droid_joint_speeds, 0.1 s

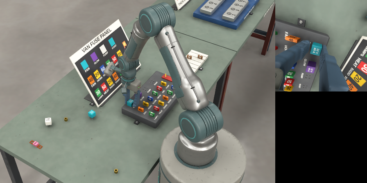R joints 41 40 115 1 25 65, 404 -324 64, 2 0 -100, 95 -30 2, 33. Torso joints 240. Base. Camera 23 973 1346, 18 -72 -67, -97 -25 0

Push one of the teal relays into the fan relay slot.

[-0.07, -0.21, 0.00, -0.01, 0.23, -0.17, 0.63, 0.000, 0.000, 0.000, 0.00]
